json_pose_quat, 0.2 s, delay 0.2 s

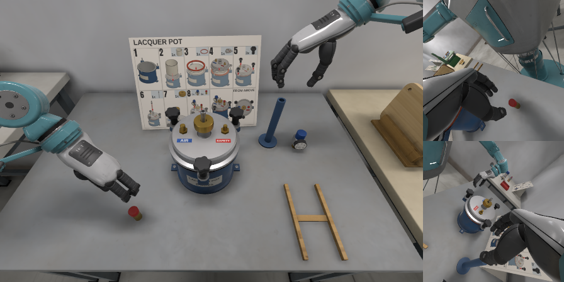R 559 -192 1033, 0 0 -100, 3 100 0, 52, tips 15 13 124, 21 81 125, 4 81 125. L 362 205 893, 0 0 -100, 35 94 0, 40, tips 15 -19 125, 21 -74 125, 4 -74 125. Base. Head 0 50. Camera 178 0 1279, 64 0 -77, 0 -100 0
{"right": {"position": [0.559, -0.192, 1.033], "rotation": [0.000, -0.017, -1.000, -0.002], "gripper": 0.052, "thumb": [0.015, 0.013, 0.124], "index": [0.021, 0.081, 0.125], "middle": [0.004, 0.081, 0.125]}, "left": {"position": [0.362, 0.205, 0.893], "rotation": [0.000, 0.178, 0.984, 0.000], "gripper": 0.040, "thumb": [0.015, -0.019, 0.125], "index": [0.021, -0.074, 0.125], "middle": [0.004, -0.074, 0.125]}, "base": [0.000, 0.000, 0.000], "head": [-0.002, 0.873]}

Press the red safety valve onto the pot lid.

{"right": {"position": [0.559, -0.194, 1.033], "rotation": [0.000, -0.017, -1.000, 0.000], "index": [0.021, 0.080, 0.125]}, "left": {"position": [0.350, 0.195, 0.853], "rotation": [0.001, 0.252, 0.968, 0.000], "index": [0.021, -0.075, 0.125]}}
